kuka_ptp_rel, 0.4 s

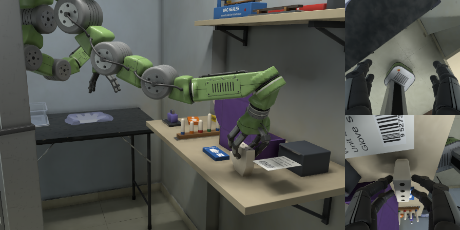R joints 58 41 15 43 80 -145 -149, 433 -593 78, 18 38 -91, -90 43 0, 38, tips 18 -27 147, 18 27 147, -18 28 147, -18 -27 147. L joints 24 -30 86 63 120 152 -141, 437 338 148, 10 -2 -99, 57 -82 7, 126, tips 18 74 147, 18 -74 147, -18 -74 147, -18 74 147. Torso joints 761. Base. Camera -362 -1198 430, 62 75 -24, 77 -63 1

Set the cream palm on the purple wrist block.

R: PTP_REL {A1 0.06, A2 0.05, A3 -0.07, A4 -0.03, A5 -0.06, A6 0.06, A7 -0.12}
R: GRIP(23.3)
R: SET_thumb({thumb_x 0.0, thumb_y 5.3, thumb_z 0.0})
R: SET_index({index_x 0.0, index_y -4.8, index_z 0.0})
R: SET_middle({middle_x 0.0, middle_y -4.9, middle_z 0.0})
R: SET_ring({ring_x 0.0, ring_y 4.8, ring_z 0.0})
